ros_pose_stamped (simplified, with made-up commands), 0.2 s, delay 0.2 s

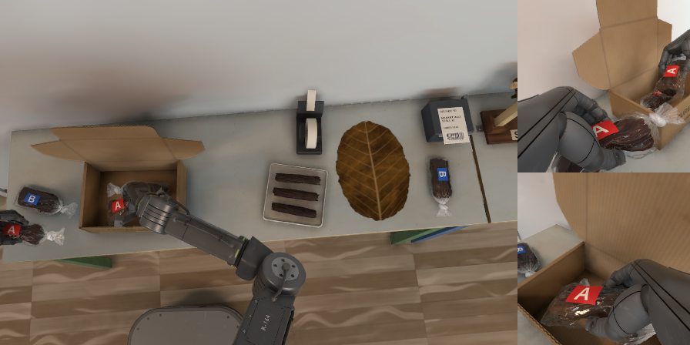R 491 57 130, -21 48 -85, 97 22 -11, 26, tips 12 20 105, 18 60 106, 4 56 106, -11 52 102, -23 52 92. L 430 311 155, 1 -55 -83, -95 26 -19, 29, tips 14 -13 105, 18 -57 106, 3 -53 106, -11 -50 103, -24 -50 92. Base. Camera 267 -281 1231, 26 1 -96, -2 -100 -1
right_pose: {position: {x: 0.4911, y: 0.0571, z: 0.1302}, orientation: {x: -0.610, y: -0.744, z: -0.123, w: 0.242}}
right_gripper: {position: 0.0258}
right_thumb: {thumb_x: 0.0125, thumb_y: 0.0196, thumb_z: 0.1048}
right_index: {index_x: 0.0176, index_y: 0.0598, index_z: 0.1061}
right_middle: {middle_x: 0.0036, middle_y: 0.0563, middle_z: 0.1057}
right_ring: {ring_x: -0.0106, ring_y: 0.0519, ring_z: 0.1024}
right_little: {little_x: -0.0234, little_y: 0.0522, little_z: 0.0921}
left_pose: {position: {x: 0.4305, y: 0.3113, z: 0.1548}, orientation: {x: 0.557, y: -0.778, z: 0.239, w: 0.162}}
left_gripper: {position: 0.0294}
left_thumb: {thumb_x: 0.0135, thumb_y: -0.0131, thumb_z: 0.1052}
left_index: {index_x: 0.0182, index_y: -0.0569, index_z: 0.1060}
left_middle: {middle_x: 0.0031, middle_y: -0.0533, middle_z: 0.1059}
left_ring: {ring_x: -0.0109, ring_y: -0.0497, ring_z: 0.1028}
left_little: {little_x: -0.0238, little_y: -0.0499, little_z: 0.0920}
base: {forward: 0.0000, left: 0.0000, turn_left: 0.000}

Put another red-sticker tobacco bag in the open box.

right_pose: {position: {x: 0.5002, y: 0.0824, z: 0.0504}, orientation: {x: -0.613, y: -0.743, z: -0.126, w: 0.239}}
right_gripper: {position: 0.0130}
right_thumb: {thumb_x: 0.0125, thumb_y: 0.0249, thumb_z: 0.1041}
right_index: {index_x: 0.0176, index_y: 0.0559, index_z: 0.1051}
right_middle: {middle_x: 0.0036, middle_y: 0.0543, middle_z: 0.1047}
right_ring: {ring_x: -0.0105, ring_y: 0.0507, ring_z: 0.1021}
right_little: {little_x: -0.0235, little_y: 0.0527, little_z: 0.0921}
left_pose: {position: {x: 0.4302, y: 0.3112, z: 0.1553}, orientation: {x: 0.558, y: -0.778, z: 0.238, w: 0.163}}
left_gripper: {position: 0.0143}
left_thumb: {thumb_x: 0.0125, thumb_y: -0.0247, thumb_z: 0.1041}
left_index: {index_x: 0.0180, index_y: -0.0525, index_z: 0.1050}
left_middle: {middle_x: 0.0034, middle_y: -0.0509, middle_z: 0.1050}
left_ring: {ring_x: -0.0100, ring_y: -0.0473, ring_z: 0.1023}
left_little: {little_x: -0.0226, little_y: -0.0490, little_z: 0.0916}
base: {forward: 0.0001, left: 0.0000, turn_left: 0.000}
